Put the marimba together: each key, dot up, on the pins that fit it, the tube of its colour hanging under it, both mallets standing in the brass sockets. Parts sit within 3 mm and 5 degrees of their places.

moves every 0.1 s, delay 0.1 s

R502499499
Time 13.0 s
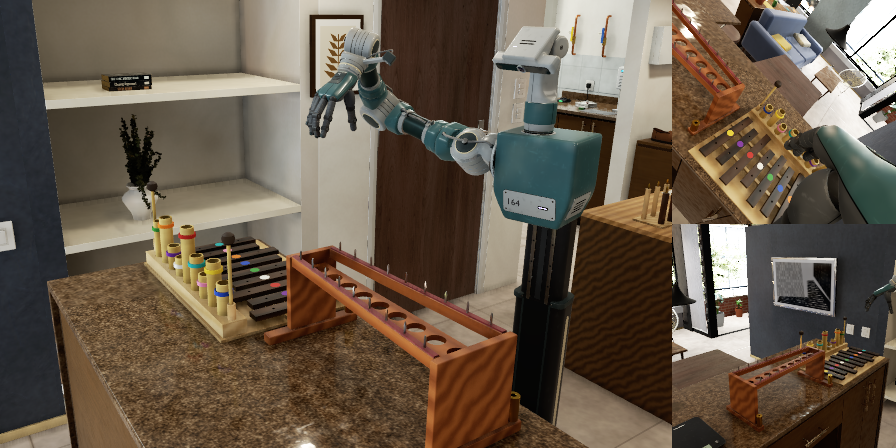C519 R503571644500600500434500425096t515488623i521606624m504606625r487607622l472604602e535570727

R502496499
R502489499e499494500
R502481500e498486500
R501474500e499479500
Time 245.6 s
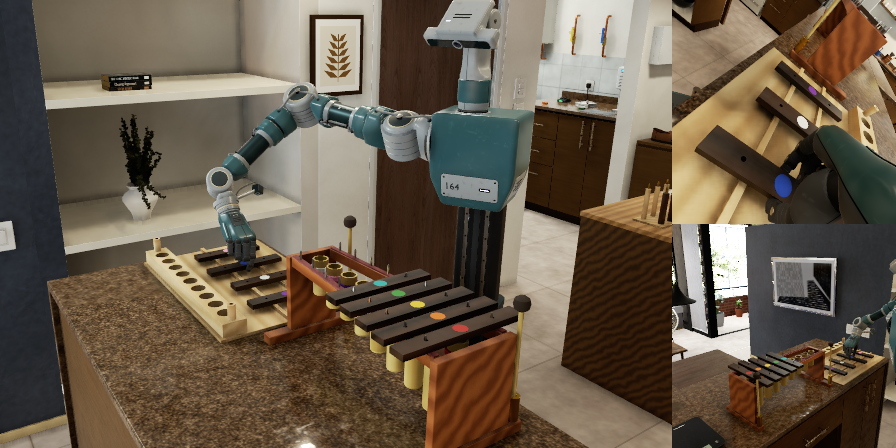C519 R444659644500600500556500417015t515525624i515567625m506544572r490540563l479539557e481564701

R502475500m500500497l500500498
R502477500i503483495m500500497r500500497l500501498
R501486500
Rm500500497r500501497l500501498
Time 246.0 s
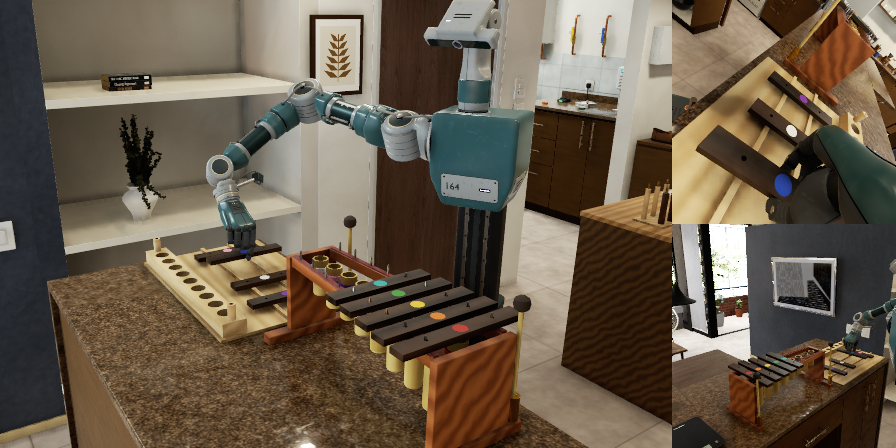C519 R444650644500600500556500417015t515526624i515567625m507544568r491540560l479540555e484561704

hold
Rm500500497l500501498
R502498498r499501498l500501498
R506492492
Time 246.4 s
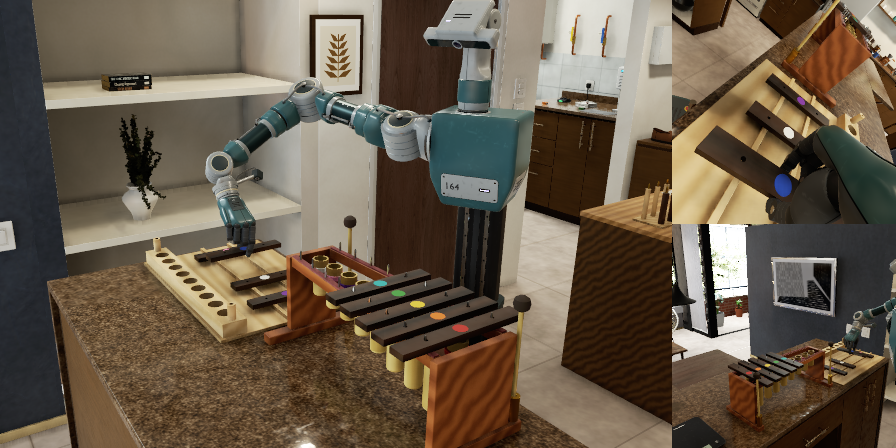C519 R444649644500600500556500417015t515526624i515567625m507544565r491541557l479541552e485561704

R510484484m500501499r499501499
R515474473
R519466465
R522461460
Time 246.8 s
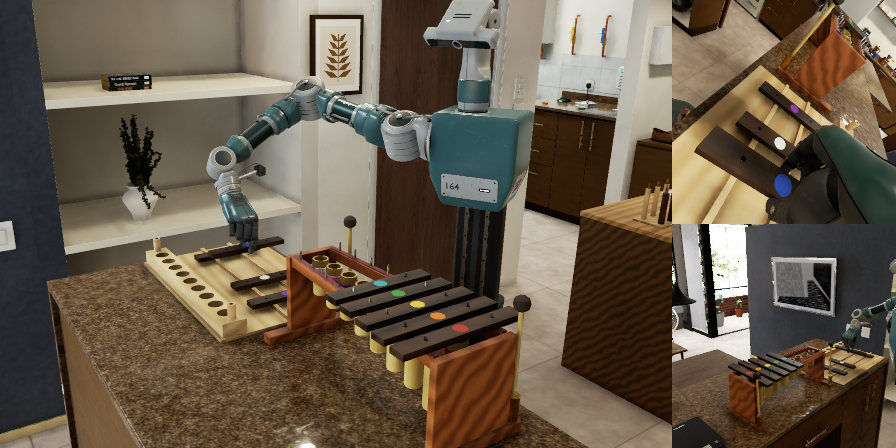C519 R447644638500600500556500417015t515526624i515567625m507545563r490542556l478542551e485559705

R523459458499500500500
R524458457
R524458457
R524458457
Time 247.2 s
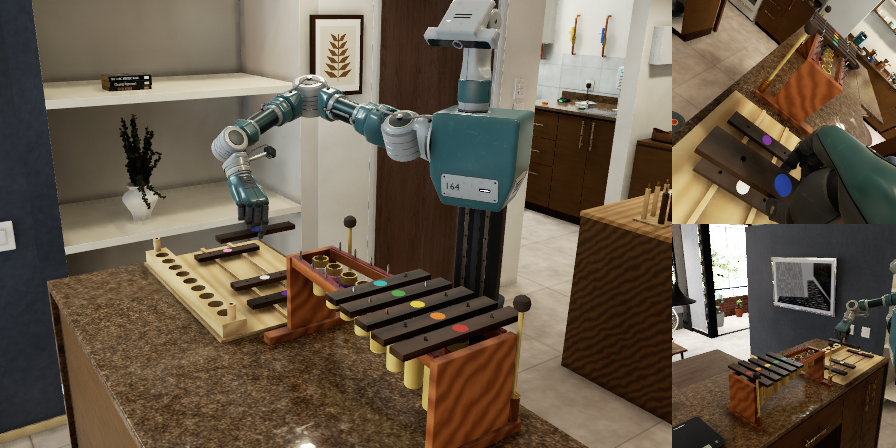C519 R456627621500600500556500417015t515526624i515567625m507545563r490542556l478542551e485558704

R524458457
R524458457499501499500
R524459456
R526463455
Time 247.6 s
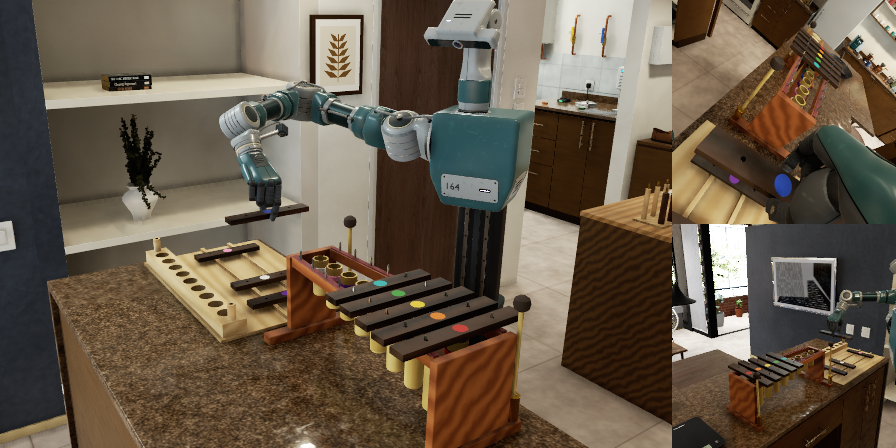C519 R466610603500600499556499417015t515526624i515567625m507545563r490542556l478542551e479562698

R529469453
R533480451t502517495r500501500
R536490449
R538498448
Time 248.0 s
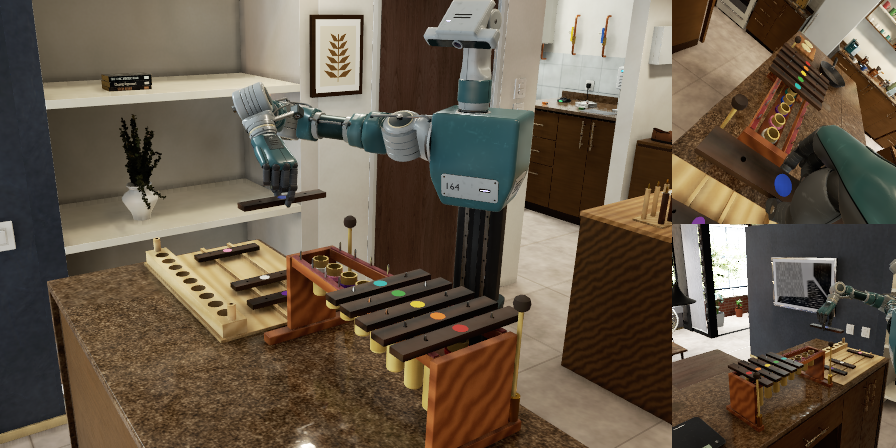C519 R475598587501600499555499417015t515526624i515567625m507545563r490542556l478542551e467574680

R539502449
R539504450
R539504450
R539504449e501510440
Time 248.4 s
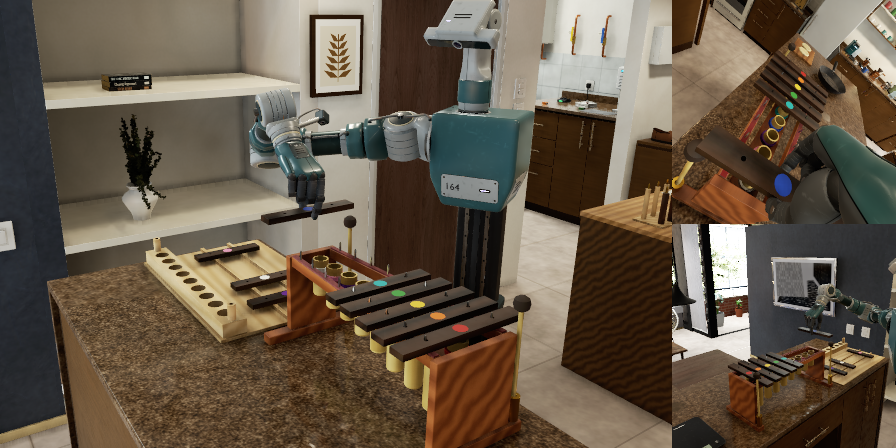C519 R492598563501600499555499417015t515526624i515567625m507545563r490543556l478542551e461585653

R539504449
R539504450
R538506452
R531513460
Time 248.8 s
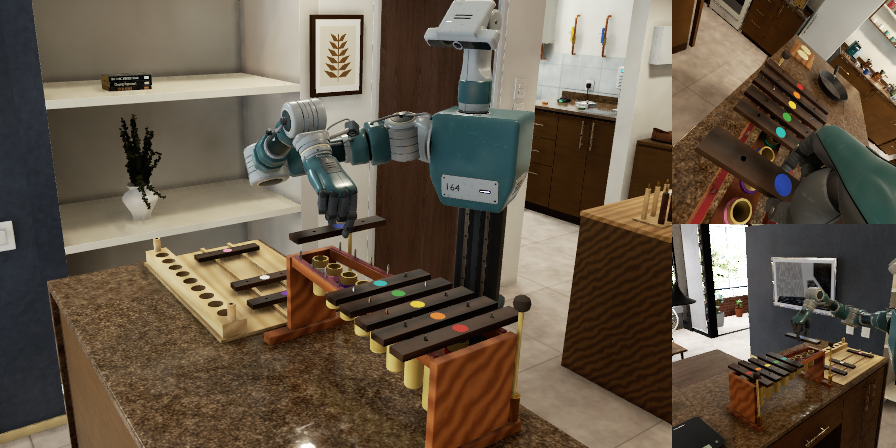C519 R507600542501600499555499417015t515526624i515567625m507545563r490543556l478542551e463589627

R523520471
R512523485
R505520496
R502512501
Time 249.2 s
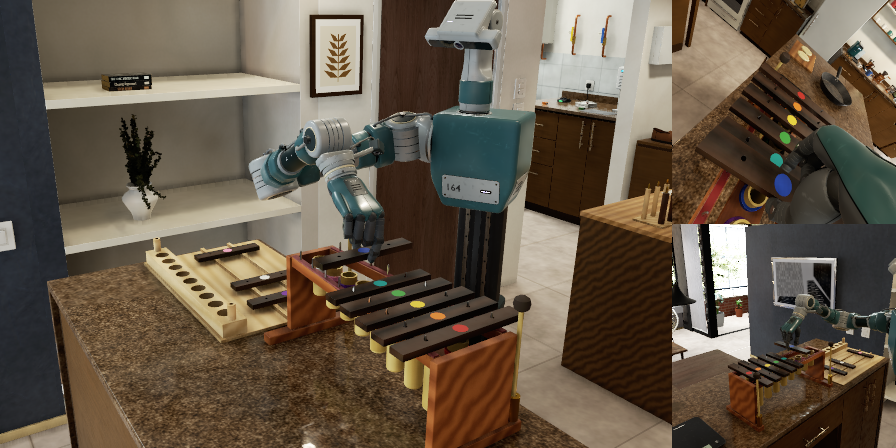C519 R517606529500600499555499417015t515526624i515567625m507545563r490543556l478542551e468592614

hold
R502501500
hold
hold
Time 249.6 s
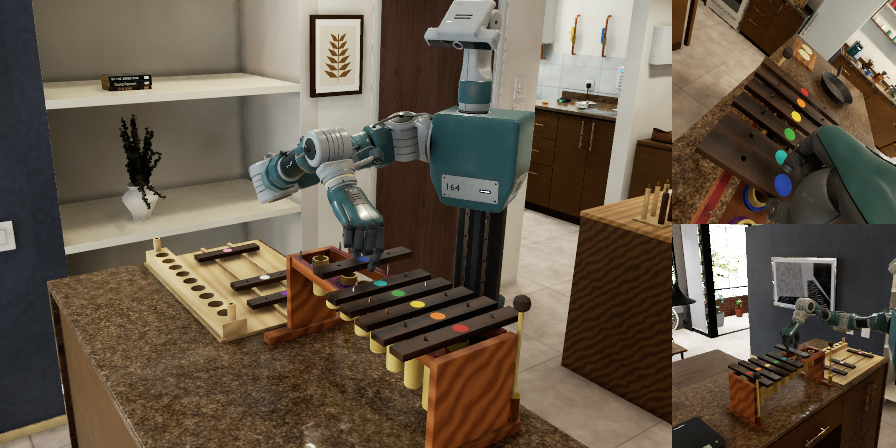C519 R517610529501600499555499417015t515526624i515567625m507545563r490543556l478542551e468594615

hold
R502499502
R502499502
hold
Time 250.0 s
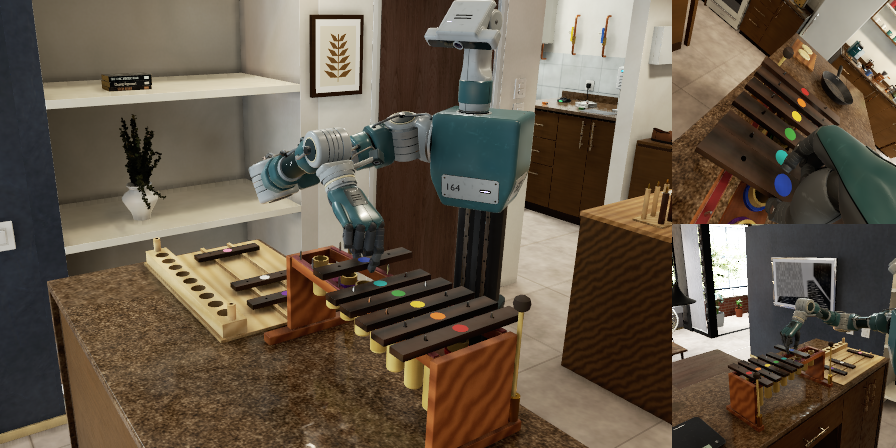C519 R517610529501600499555498417015t515526624i515567625m507545563r490543556l478542551e468594615

hold
R502502500
R502505500
R502506500
R502505501
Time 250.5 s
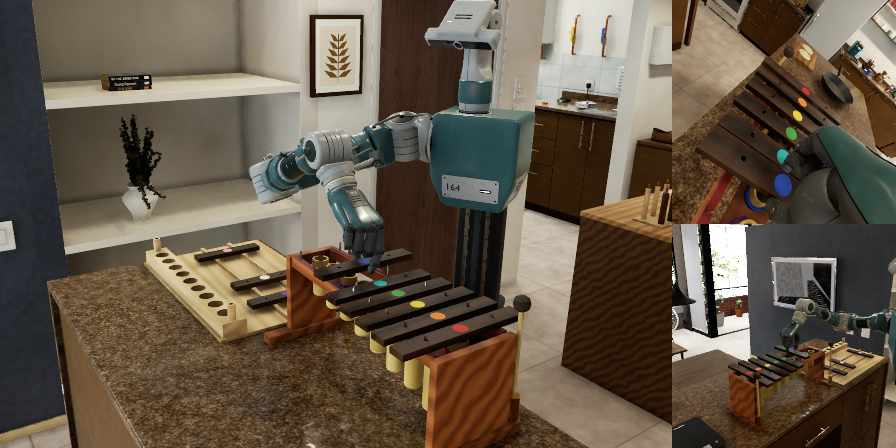C519 R517611529501600499555499417015t515526624i515567625m507545563r490543556l478542551e468595616

R502504501
R501504501
R501503500
hold
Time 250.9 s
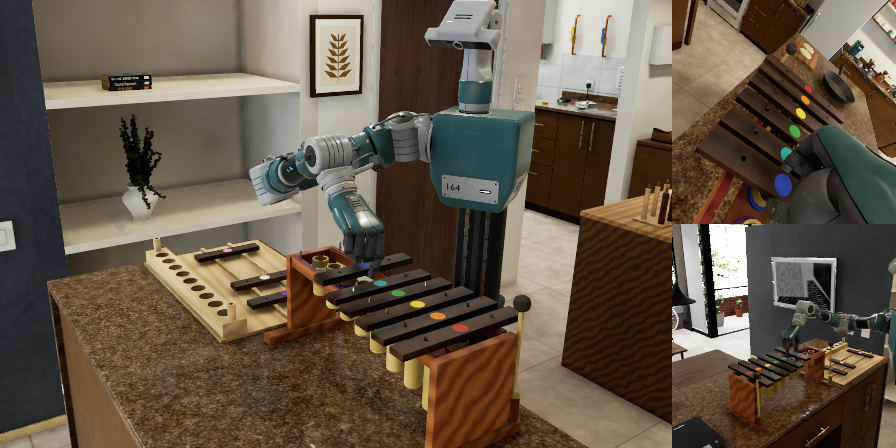C519 R517614529501600499555499417015t515526624i515567625m507545563r490543556l478542551e468596616

hold
hold
R502504501499500500500
R502509501t502513497i502488497
R502508501499500501500t501504499i501496499
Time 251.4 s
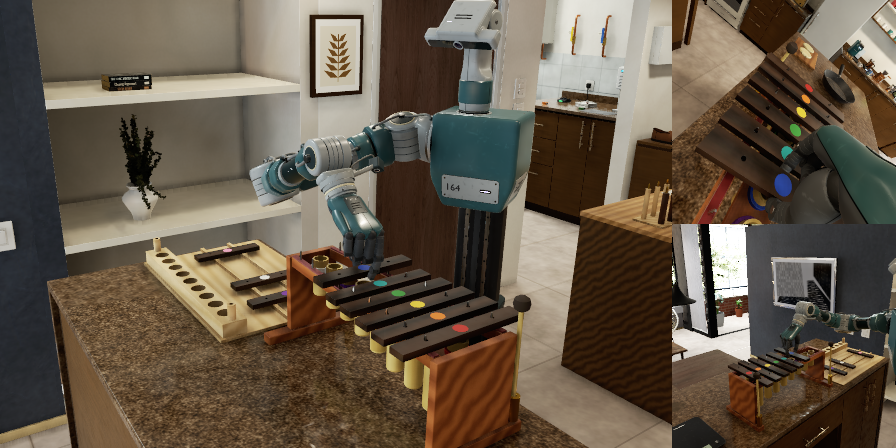C519 R517615529501600498555498417015t515526624i515567625m507545563r490543556l478542551e468596617

Rt500499500i500501500
hold
Rt500498500i500501500
Rt500498500i500502500
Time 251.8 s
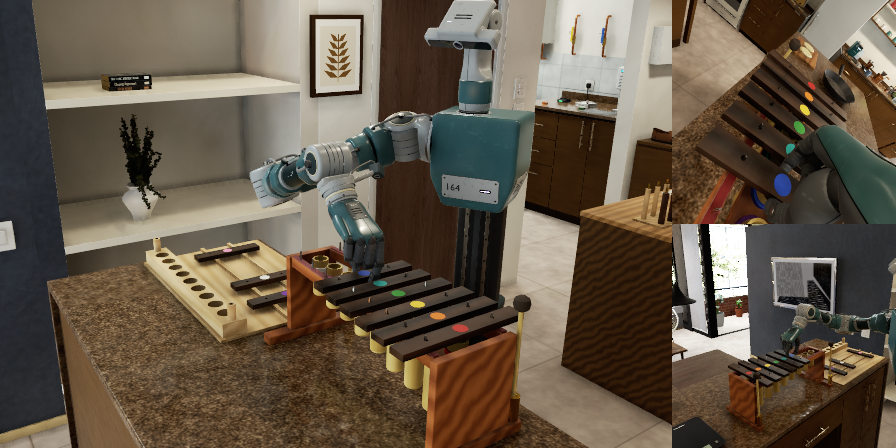C519 R517617529500600497555498417018t516524624i515569626m507545563r490543556l478542551e468598617

Rt500497500i500503500
Ri500503500
Rt500499500
hold
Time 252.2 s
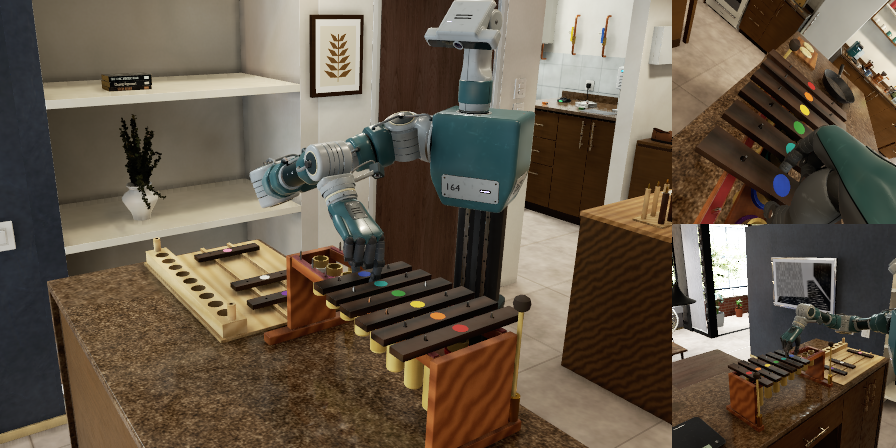C519 R517617529500600497555498417022t515521624i515571626m507545563r490543556l478542551e468597617

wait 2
Ri500502500
hold
R502500500
hold
Ri499502500
hold
Ri499503500
R502498500
R502488500501500500500
R501476501
R495469512502500500500m500499502r500499502l500499501
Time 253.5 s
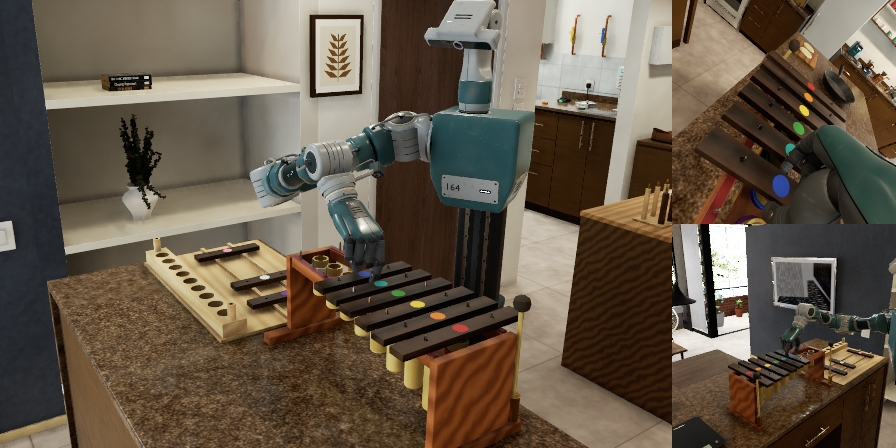C519 R517615529500600498555498417023t515521624i515573625m507545563r490543556l478542551e468597617

R487470526t500499500m500499506l500499504
R477480542501500500500i501499500m500498507r500498506l500499503
R471492553m500499507r500499504l501499505e484492558
R468500557i500499500m500500505l500500503
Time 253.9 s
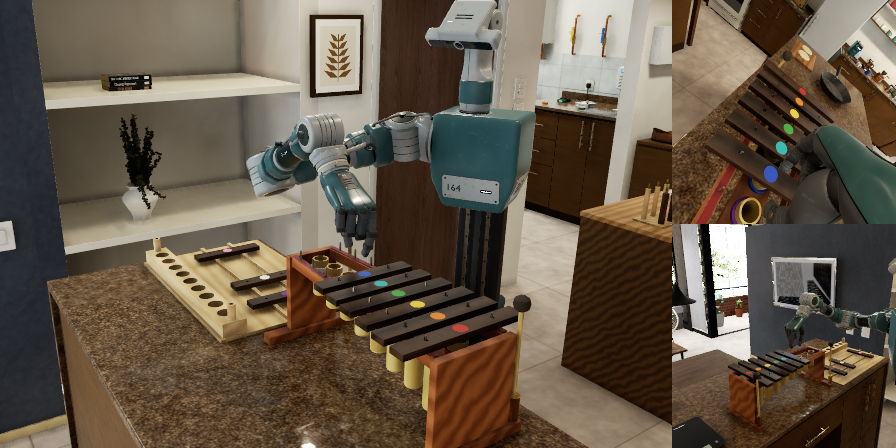C519 R512604538500600499555499417023t515521624i515574625m507543568r490541559l478540554e464592623

R468500557m500501504r500500502l500500503
R469500556r500500502l500500502
R469500557r500500502
R469502557r500500502
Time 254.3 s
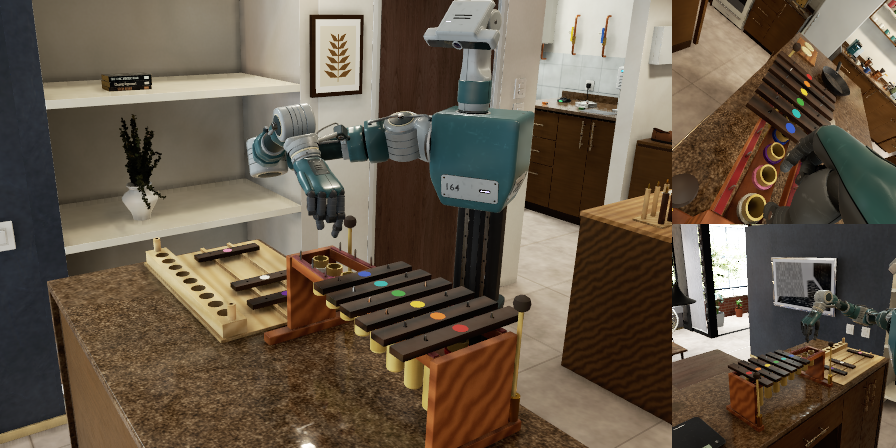C519 R498604561500600499555499417023t515520624i515573625m507543574r490541563l478540558e461587652

R469507556r500500502l501500501
R471519551r500500502
R474532545
R480546534l500499501
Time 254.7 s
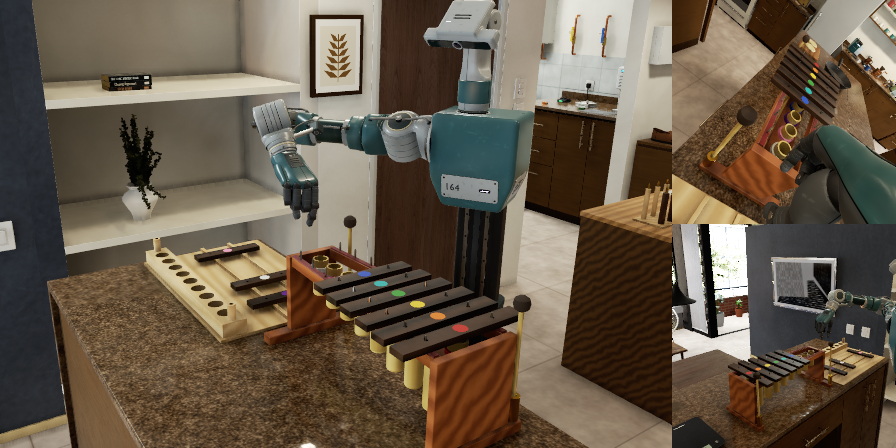C519 R484608584500600499555499417023t515520624i515573625m507544574r490541565l479540559e468573682

R485556524
R489560517
R491559514
R495553510
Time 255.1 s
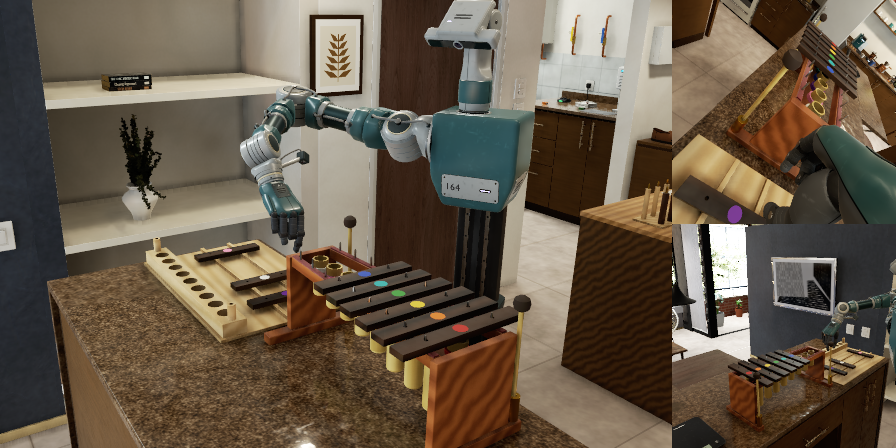C519 R477629595501600500555499417023t515520624i515573625m507544574r490541566l478539560e474563692

R498546507
R501535503500499501500
R501525501
R502513500
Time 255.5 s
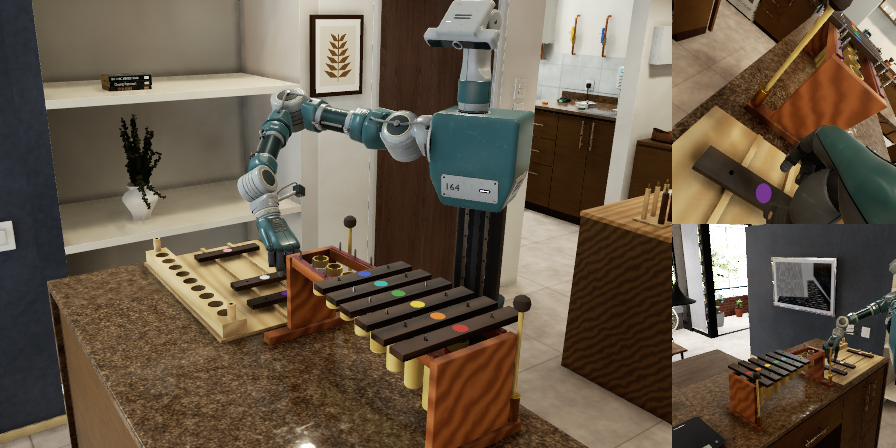C519 R475649598501600500556499417023t515520624i515573625m507544574r490541566l478539560e472566689

hold
hold
hold
hold
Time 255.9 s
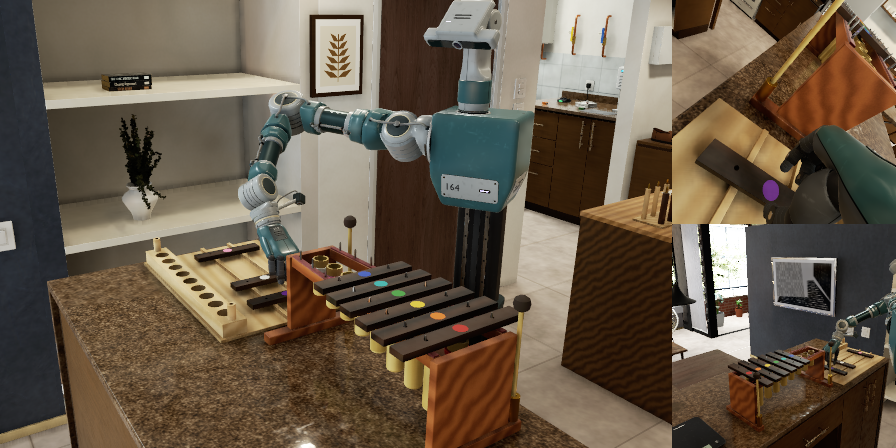C519 R475652598500600500556500417023t515520624i515573625m507544574r490541566l478539560e472567688

hold
R501499500
hold
R501499500
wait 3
R502507500
R502515500
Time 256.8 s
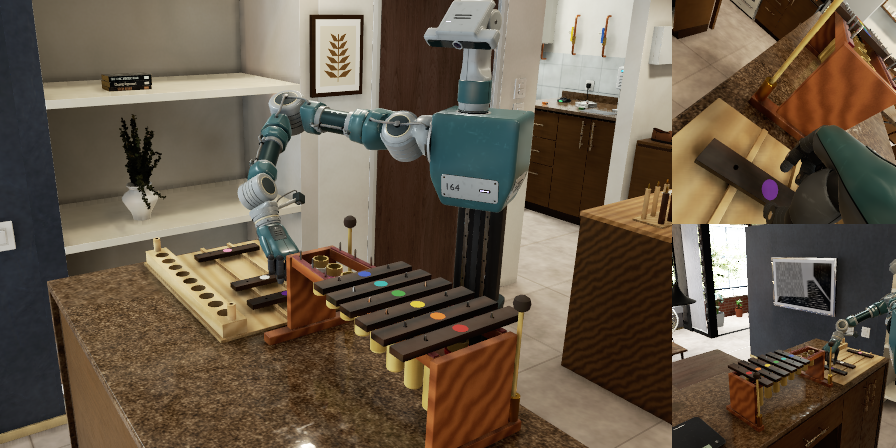C519 R475652598500600500556500417023t515520624i515573625m507544574r490541566l478539560e472567688

R501518500
R501515500
R502509500
hold
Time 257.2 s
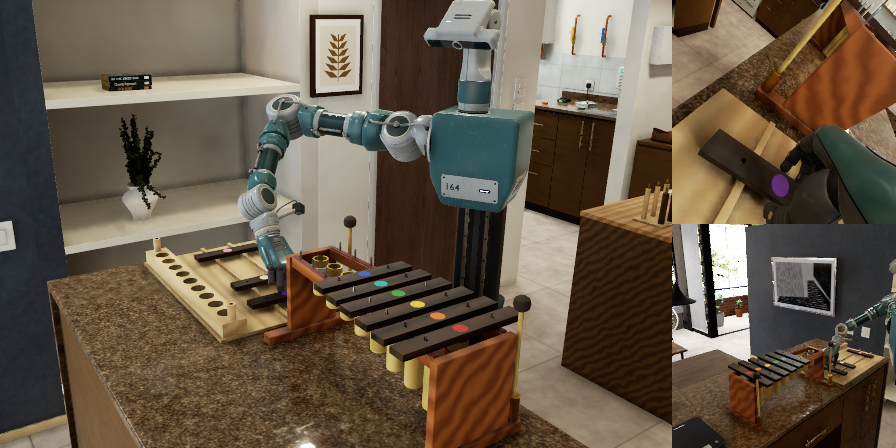C519 R475658598501600500556499417023t515520624i515573625m507544574r490541566l478539560e470570687

hold
Rt500503500i500497500
Rt500505500i500495500
hold
Rt500504500i500495500
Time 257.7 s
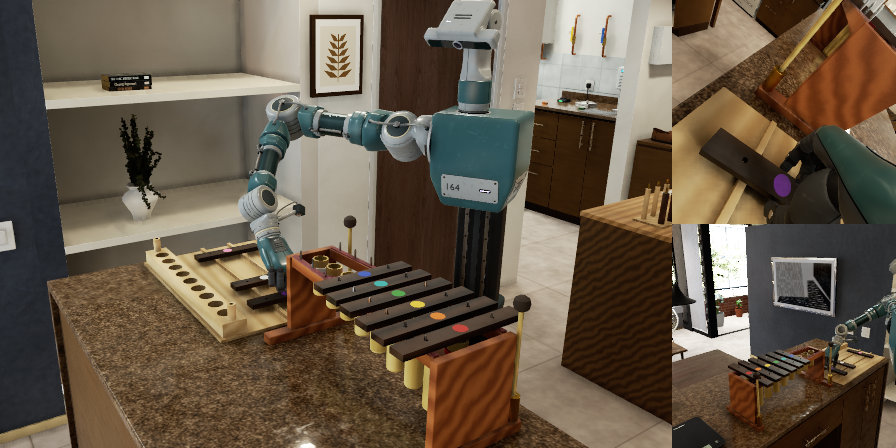C519 R475659598500600500556500417020t515523624i515571625m507544574r490541566l478539560e470571686

Rt499499500i500495500
Rt500503499i501496499
Rt500510497i501490497m500500497r500500498l501500498
Rt501518495i502486495r500500497
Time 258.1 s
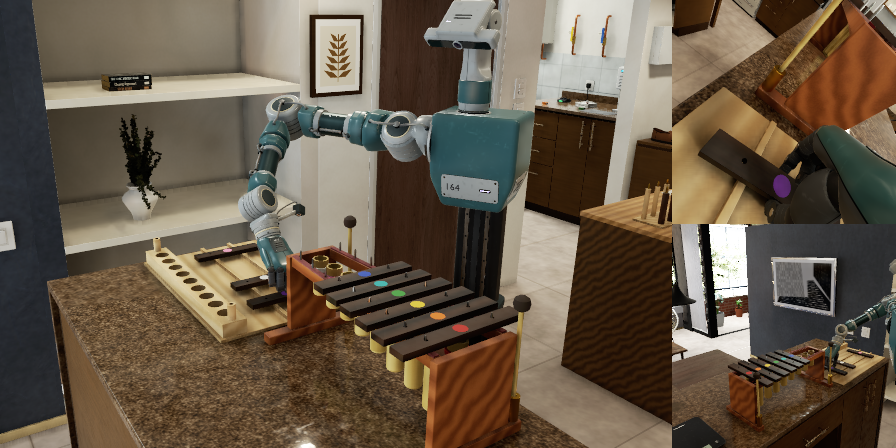C519 R475659598500600500556500417017t515524624i515567625m507544574r490541566l478539560e470571686

R502498500t501518496i502485496m500500497l501500497
R502489500m500500497r500500497l501500497
R502478500m500500497r500500497
R502474501i502484495m500500497l501500498
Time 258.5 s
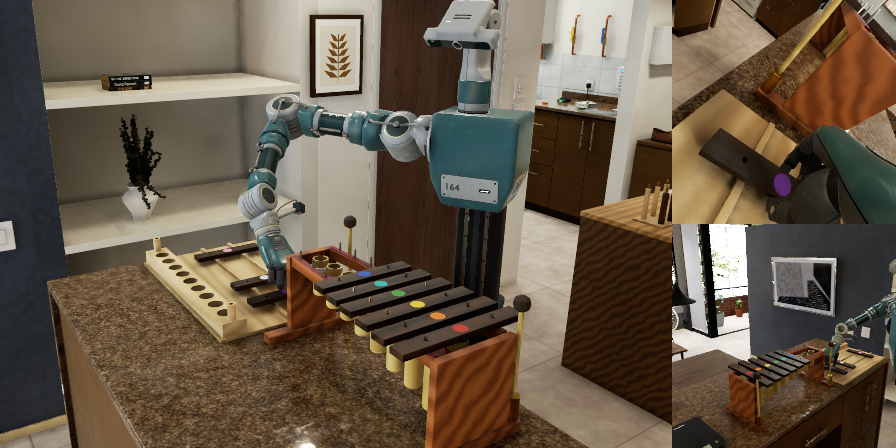C519 R475657598500600500556500417015t515526624i515568625m507544570r490540562l479539556e471570687

R502477501m500500497r500500497l500500498
R501486500
Rt502516496m500500497r500501497l500500498
hold
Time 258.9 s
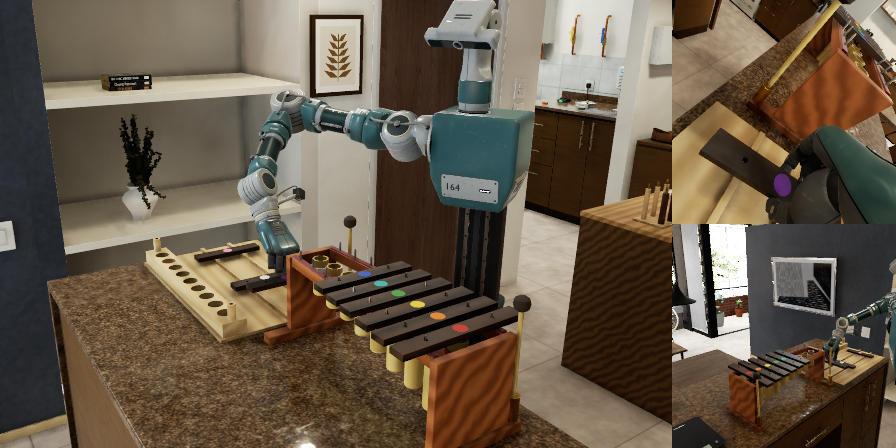C519 R475649598500600500556500417015t515526624i515567625m507544566r490540559l479539554e472566689

R502500500m500500497r500501498l500501498
hold
hold
Ri503484496m500501499r499501499l500501499
R502500501
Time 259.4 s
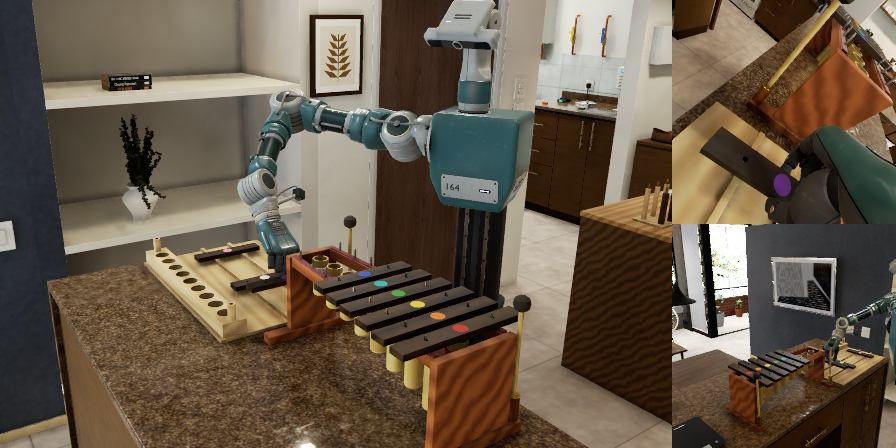C519 R475649598500600500556500417015t516526624i515567625m507544563r490541557l479540552e472566689

hold
hold
R502499500
hold
R502492499
